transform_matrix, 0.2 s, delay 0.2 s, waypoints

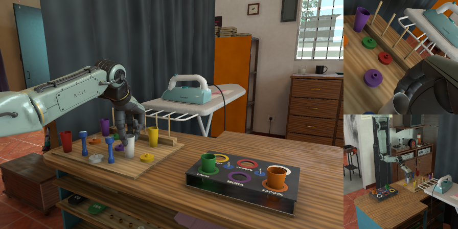R 456 283 79, 0 0 -100, 69 73 0, 33, tips 19 30 148, 31 83 150, 8 83 149, -13 48 77. Base. Camera 251 -484 349, 42 87 -23, 90 -44 -1
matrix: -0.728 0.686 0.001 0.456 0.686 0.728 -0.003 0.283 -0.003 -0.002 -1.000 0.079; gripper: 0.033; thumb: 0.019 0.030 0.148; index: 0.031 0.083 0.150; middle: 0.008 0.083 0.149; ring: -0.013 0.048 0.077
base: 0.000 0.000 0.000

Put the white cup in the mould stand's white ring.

matrix: -0.728 0.686 0.002 0.467 0.686 0.728 -0.003 0.272 -0.004 -0.001 -1.000 0.113; gripper: 0.019; thumb: 0.019 0.034 0.148; index: 0.030 0.080 0.149; middle: 0.008 0.081 0.150; ring: -0.013 0.049 0.072
